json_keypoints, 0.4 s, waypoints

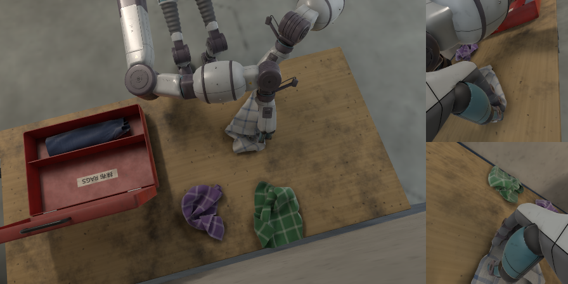R 813 90 830, -6 -5 -100, 94 -34 -4, 32, tips 21 31 153, 30 84 154, 6 84 154. L 636 144 879, 1 0 -100, -57 82 -1, 0, tips 20 -51 154, 30 -61 154, 5 -65 155. Base. Camera 1165 -187 2020, -29 6 -96, 30 95 -4
{"right": {"points": [819.7, 95.4, 949.2, 788.6, 98.6, 830.5, 837.4, 80.7, 828.6], "thumb": [21.1, 31.4, 152.7], "index": [29.8, 83.5, 154.2], "middle": [6.1, 84.1, 154.2]}, "left": {"points": [634.7, 144.2, 998.9, 629.8, 152.2, 878.9, 641.2, 135.7, 879.0], "thumb": [20.0, -50.7, 154.4], "index": [29.6, -60.8, 154.2], "middle": [4.8, -65.0, 155.0]}, "base": [0.0, 0.0, 0.000]}

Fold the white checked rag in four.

{"right": {"points": [820.1, 94.6, 944.4, 788.9, 97.9, 825.6, 837.9, 79.9, 823.7], "thumb": [20.9, 31.4, 152.6], "index": [29.7, 83.8, 154.2], "middle": [5.9, 83.8, 154.2]}, "left": {"points": [634.4, 144.0, 998.5, 629.6, 151.9, 878.5, 640.8, 135.3, 878.6], "thumb": [25.3, -86.7, 138.7], "index": [28.4, -39.9, 144.1], "middle": [6.6, -52.5, 149.0]}}
